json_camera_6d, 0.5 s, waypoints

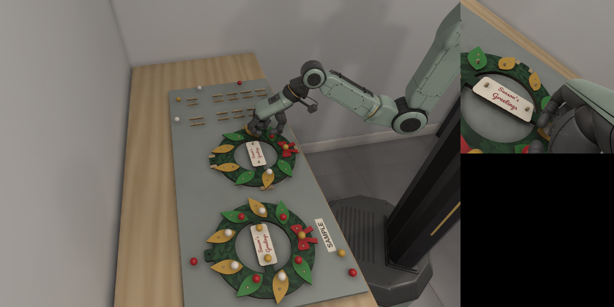R 124 -67 1076, -3 70 72, -100 2 -6, 11, tips 22 35 127, 23 79 130, 8 52 90, -13 48 79. Base. Camera 1636, -3 -69 -72
{"arm": {"position": [0.124, -0.067, 1.076], "rotation": [0.056, 0.717, -0.695, -0.998, 0.016, -0.063], "gripper": 0.011, "thumb": [0.022, 0.035, 0.127], "index": [0.023, 0.079, 0.130], "middle": [0.008, 0.052, 0.090], "ring": [-0.013, 0.048, 0.079]}, "base": [0.000, 0.000, 0.000]}

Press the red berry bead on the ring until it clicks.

{"arm": {"position": [0.118, -0.099, 1.082], "rotation": [0.056, 0.717, -0.694, -0.998, 0.016, -0.063], "gripper": 0.015, "thumb": [0.022, 0.032, 0.130], "index": [0.023, 0.079, 0.130], "middle": [0.008, 0.052, 0.089], "ring": [-0.013, 0.049, 0.080]}, "base": [0.001, 0.000, 0.000]}
